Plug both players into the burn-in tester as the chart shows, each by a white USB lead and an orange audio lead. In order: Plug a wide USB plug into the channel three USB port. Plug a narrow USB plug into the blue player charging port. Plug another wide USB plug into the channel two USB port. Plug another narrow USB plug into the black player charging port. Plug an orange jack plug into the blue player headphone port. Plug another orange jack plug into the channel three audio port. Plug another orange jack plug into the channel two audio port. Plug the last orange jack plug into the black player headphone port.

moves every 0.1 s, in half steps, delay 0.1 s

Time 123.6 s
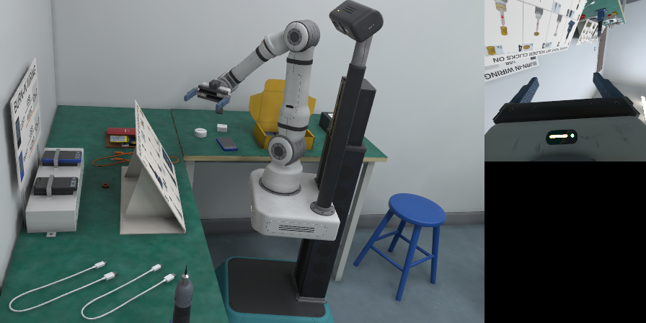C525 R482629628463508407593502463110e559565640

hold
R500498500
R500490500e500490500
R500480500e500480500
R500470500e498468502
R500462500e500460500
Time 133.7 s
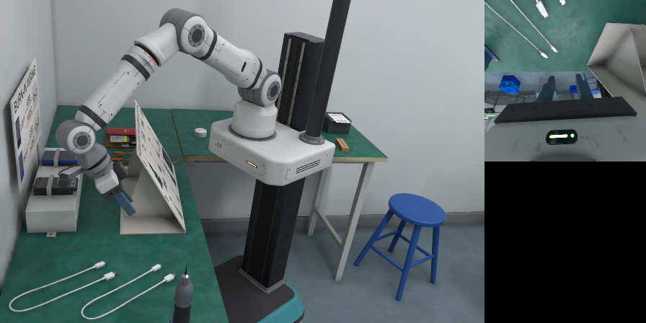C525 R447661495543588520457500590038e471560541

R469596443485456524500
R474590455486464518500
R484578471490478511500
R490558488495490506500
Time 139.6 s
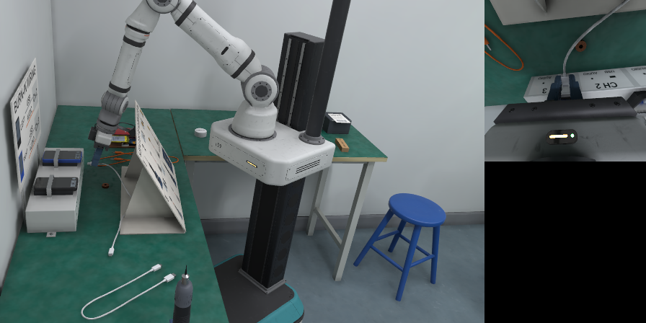C525 R396684601471596493524500403015e447543607

R497512501500500500500
R498514499
R498512499
R498512499500500500500
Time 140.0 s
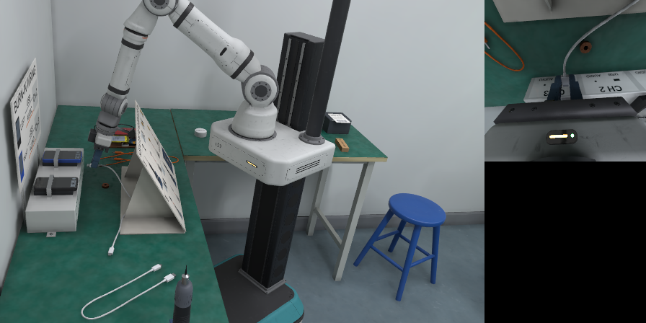C525 R396687601472596493524500403015e446545607

R498514499
R500514500
R500514500
R500512500
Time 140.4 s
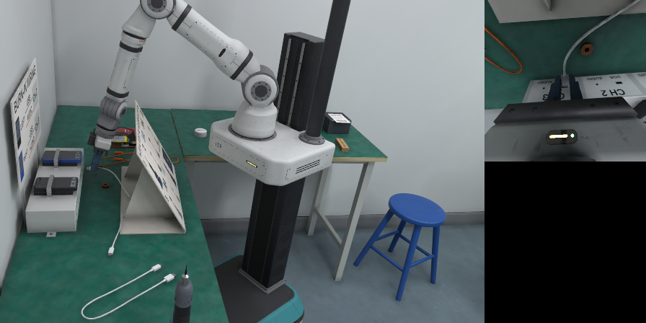C525 R395689601472596493524499403015e444547607

R500512500
R498508499
R498504499
hold
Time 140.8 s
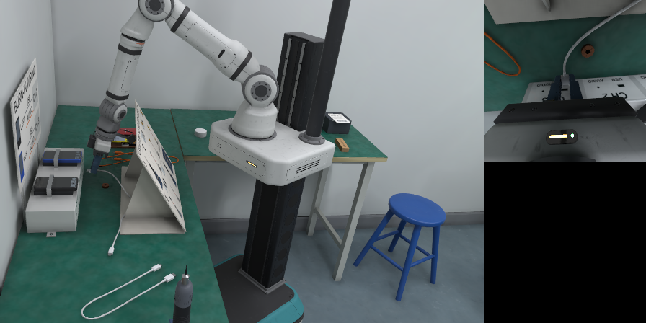C525 R395691601472596493524500403015e443549607

hold
hold
R492502503
R482504504502502501500
R478504502
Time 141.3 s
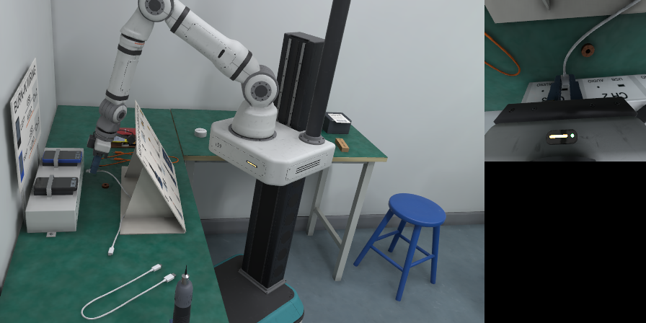C525 R394692601471596493524500403015e443550607

R480502499
R484500496499500502500
R486502497
R488502498
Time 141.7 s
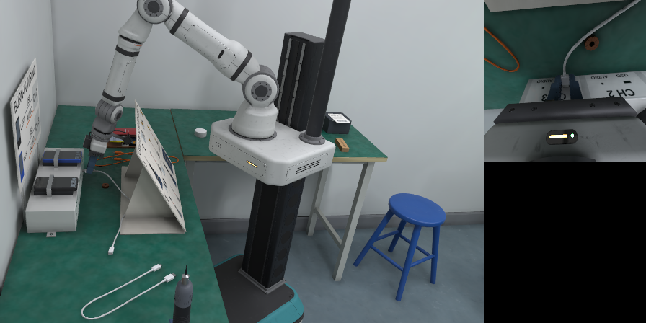C525 R391692601471595494523500403015e442551607

hold
hold
hold
R486502497
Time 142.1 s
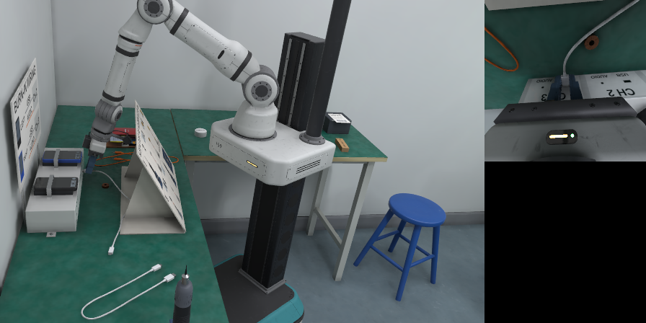C525 R391692601471595494523500403015e442551607

R480502496
R475502496499500502500
R473502495
hold
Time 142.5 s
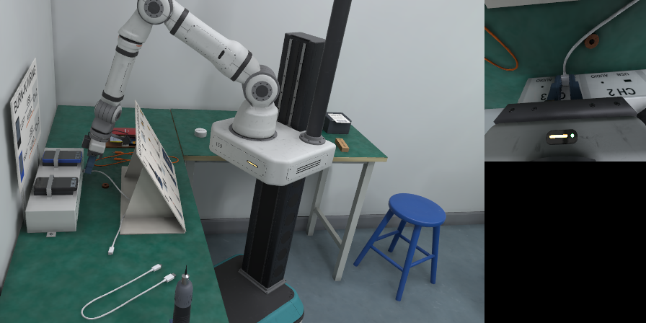C525 R390692601471595494523500403015e442551607

hold
hold
hold
R492500498
R500498500499500502500
